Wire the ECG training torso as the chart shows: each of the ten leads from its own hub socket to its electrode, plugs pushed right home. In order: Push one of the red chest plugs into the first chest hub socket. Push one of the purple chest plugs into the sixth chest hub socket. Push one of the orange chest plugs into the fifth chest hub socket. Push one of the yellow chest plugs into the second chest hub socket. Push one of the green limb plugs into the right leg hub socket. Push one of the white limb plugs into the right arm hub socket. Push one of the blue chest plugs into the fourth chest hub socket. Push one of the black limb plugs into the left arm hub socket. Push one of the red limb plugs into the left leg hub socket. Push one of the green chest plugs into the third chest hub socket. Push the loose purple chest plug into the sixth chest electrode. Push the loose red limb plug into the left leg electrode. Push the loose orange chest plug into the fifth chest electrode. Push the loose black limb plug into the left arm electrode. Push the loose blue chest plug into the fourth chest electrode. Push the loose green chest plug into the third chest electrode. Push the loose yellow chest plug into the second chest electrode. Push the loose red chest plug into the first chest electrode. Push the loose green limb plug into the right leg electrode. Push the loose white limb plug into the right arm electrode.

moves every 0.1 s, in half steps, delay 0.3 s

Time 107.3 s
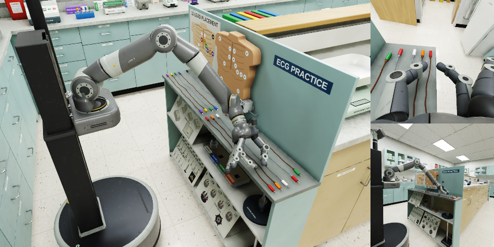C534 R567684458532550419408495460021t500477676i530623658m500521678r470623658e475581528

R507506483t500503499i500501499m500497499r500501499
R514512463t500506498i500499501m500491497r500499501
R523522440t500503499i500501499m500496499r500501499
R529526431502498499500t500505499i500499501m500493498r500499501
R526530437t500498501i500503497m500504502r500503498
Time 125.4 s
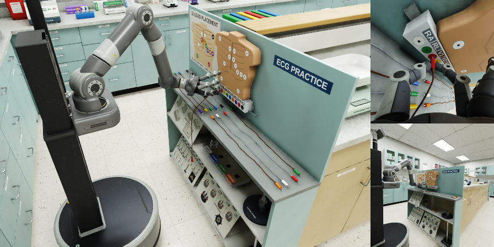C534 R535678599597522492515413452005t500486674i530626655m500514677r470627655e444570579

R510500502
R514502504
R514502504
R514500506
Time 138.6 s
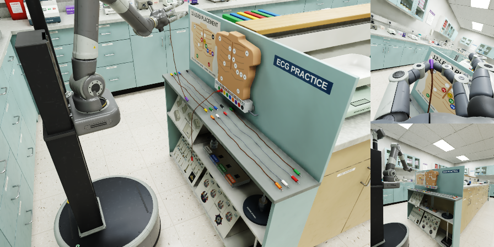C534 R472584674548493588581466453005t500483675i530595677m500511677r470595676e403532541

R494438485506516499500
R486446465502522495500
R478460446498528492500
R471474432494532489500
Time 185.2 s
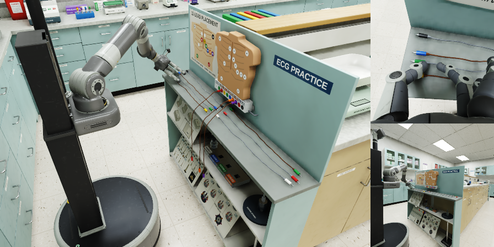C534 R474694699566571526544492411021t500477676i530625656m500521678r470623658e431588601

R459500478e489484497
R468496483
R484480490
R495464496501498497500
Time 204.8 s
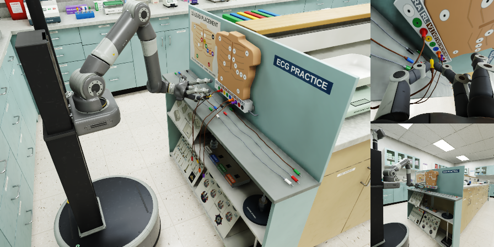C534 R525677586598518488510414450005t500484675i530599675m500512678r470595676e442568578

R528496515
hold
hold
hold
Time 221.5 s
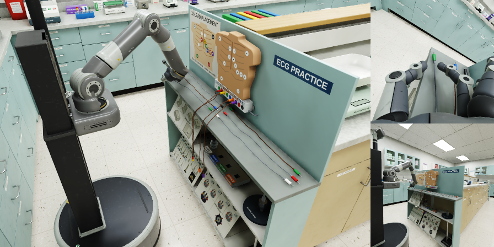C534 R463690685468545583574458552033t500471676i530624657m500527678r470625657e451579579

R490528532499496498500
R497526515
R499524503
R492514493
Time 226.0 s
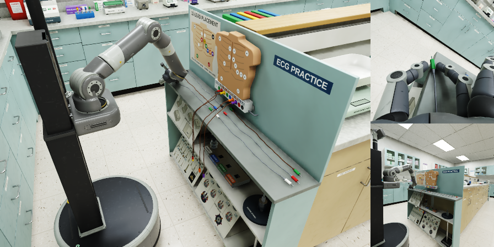C534 R457697693462545581571458557019t500478676i530622659m500520678r470624657e451588586

Rt500505500m500495500
Rt500505500
Rt500505500m500495500
Rt500505500m500501500
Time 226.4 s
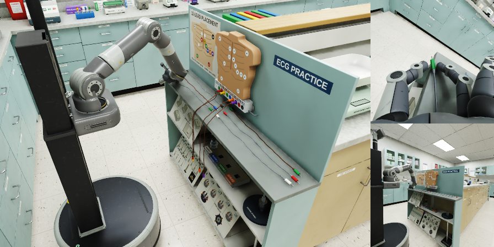C534 R457697693462545581570458557017t500479676i530622660m500519678r470625657e451588586

Rt500505500m500501500
Rt500509496i500502498m500484493r500497503
Rt500518490i500498501m500466483r500493506
Rt500526485i500495504m500456474r500493506
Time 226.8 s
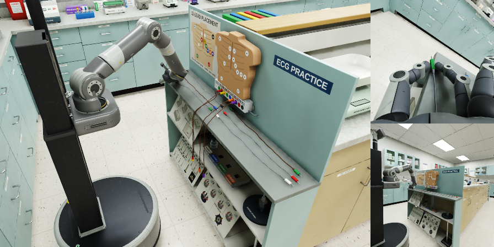C534 R457697693462545581570458557010t500484676i530621660m500517678r470625657e451588586

Ri500494505m500459475r500492506
Ri500495504r500492506
Ri500496503r500492506
Rr500492505
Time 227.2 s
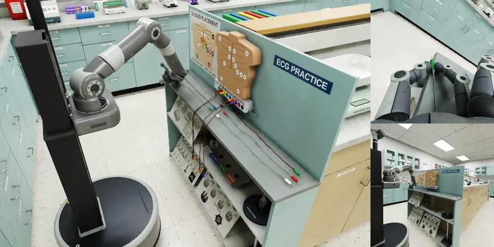C534 R457697693462545581570458557005t500486675i530614666m500514677r470619662e451588586

Ri500497502r500492505
Rr500492505
Rr500492505
hold
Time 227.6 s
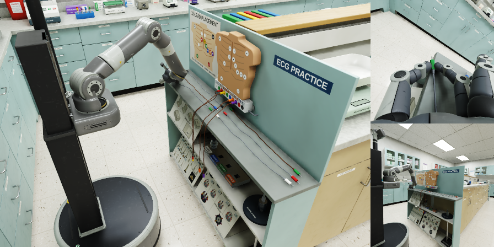C534 R457697693462545581570458557004t500486675i530610669m500514677r470608669e451588586

hold
R505480497503506501500i500499501
R512456493505512502500
R519430490509518500500
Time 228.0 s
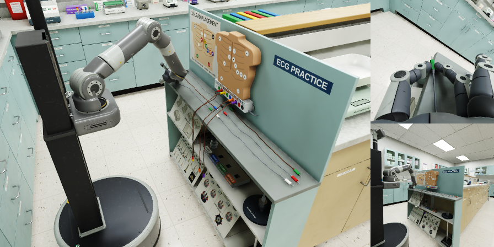C534 R457697693462545581570458557004t500486675i530608670m500514677r470600675e451588586

R524410490512522501500e485432463
R527400488513526502500e479428459
R527398486513528502500
R528398485513528502500
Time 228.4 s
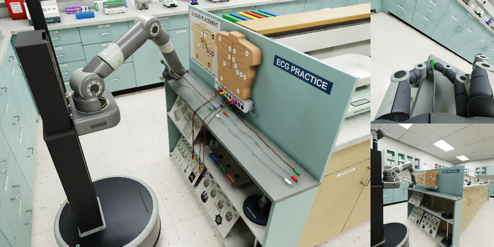C534 R461685692471541587576455547004t500486675i530606672m500514677r470599675e449577579

R527396488513528502500
R528396490513528500500
R527396488513528500500e453442466
R527398488513528502500e447446469
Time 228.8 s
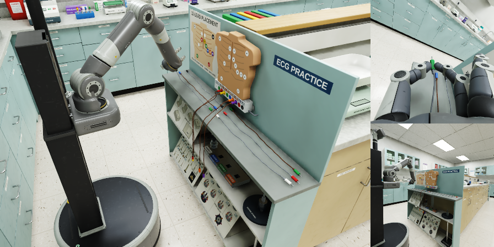C534 R467662689490532594585454525004t500486675i530605672m500514677r470599675e443561569

R528396490514528501500e449452468
R528396490514528501500e447456467
R528396490514530501500
R526396489514530501500
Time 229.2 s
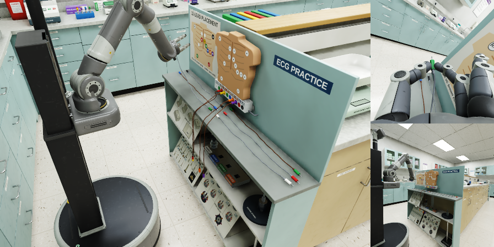C534 R474639686510522597588453501004t500486675i530605672m500514677r470599675e432549561

R527396491513528502500
R527398491512528501500
R525398491512528501500
R518408495512524501500
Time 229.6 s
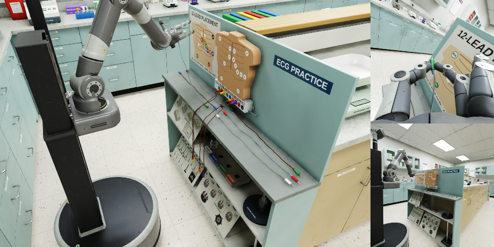C534 R481616683531513594587456477004t500486675i530605672m500514677r470599675e420540554

R512422496509520500500
R506430499507518501500
R503432501507516501500
R500432500507516501500
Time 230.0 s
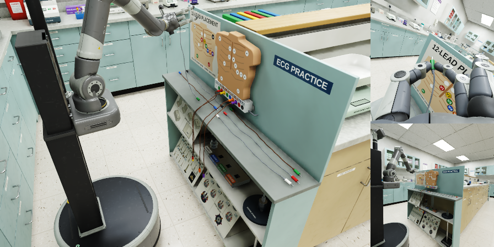C534 R486594681548505587581459458004t500486675i530605672m500514677r470599675e411536549

R497434499506516499500
R494434497506516499500
R492436489505516497500
R480444470503518494500
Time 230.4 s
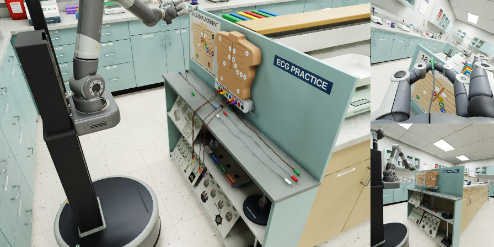C534 R487579681559501581575463446004t500486675i530605672m500514677r470599675e405534546

R467456450502518490500
R454472429498518488500
R445486413496518484500
R442492406492518481500
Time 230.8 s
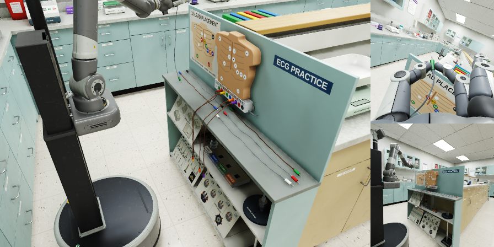C534 R483566676568497573567462436004t500486675i530605672m500514677r470599675e398532540

R443498408492520481500
R453516410493522486500
R463536413490524489500
R485562429487526498500
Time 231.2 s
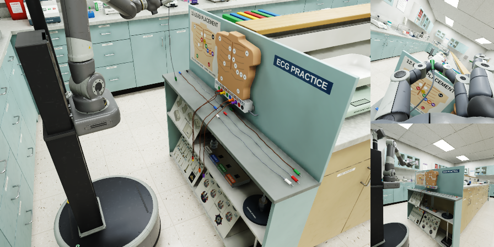C534 R471563657576490564553452430004t500486675i530605672m500514677r470599675e389529525

R506586447487526505500
R519600458489526508500
R521600462489528510500
R521600462488528511500
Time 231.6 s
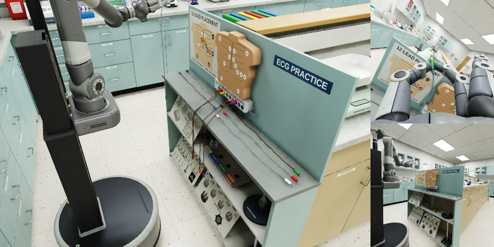C534 R465573639586491550538444426004t500486675i530605672m500514677r470599675e387529522

R522602464488526511500
R523600463488526511500
R523600463487526509500
R523600463487526509500
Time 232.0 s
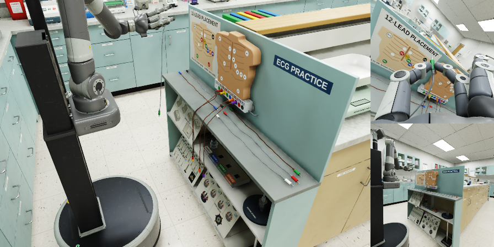C534 R470595630594502533527440425004t500486675i530605672m500514677r470599675e393530535

R523600463488528511500
R522600461489528510500e528530583
R522598461489526510500
R522598464488524511500
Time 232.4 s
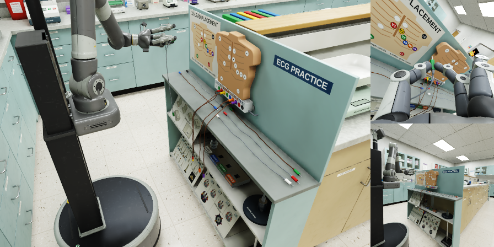C534 R476620620599512510516434427004t500486675i530605672m500514677r470599675e400535551

R525598462488524511500
R527598461487522509500
R533594460486516507500
R543590457485506506500
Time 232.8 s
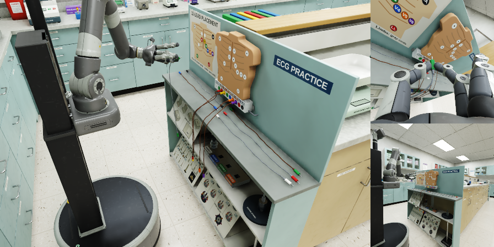C534 R480640612598519492508429430004t500486675i530605672m500514677r470599675e407544569

R555582453484498504500
R564576458483492502500e561548531
R573568466485488501500
R577552482488488502500
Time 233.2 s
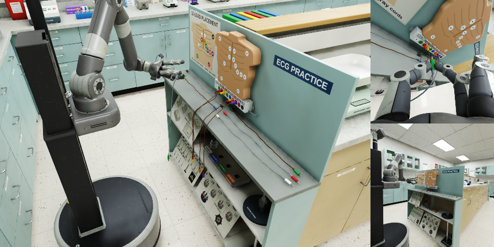C534 R489661603596521481505422438004t500486675i530605672m500514677r470599675e416555582

R578534498491490500500
R576522512494494501500
R577514523496496502500
R573508527e539518488
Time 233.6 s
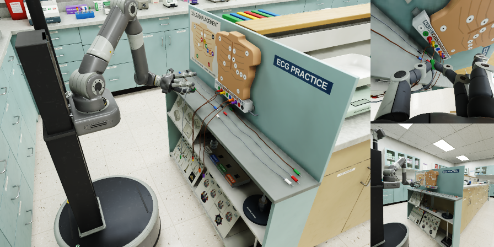C534 R505674597597519485509415448004t500486675i530605672m500514677r470599675e429566586

R567504528e536518488
R556500525
R541498522
R521496514
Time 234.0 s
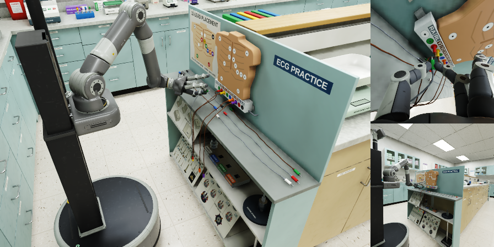C534 R524678602597519486510414450004t500486675i530605672m500514677r470599675e437571585

R506496503500498500500
hold
hold
hold
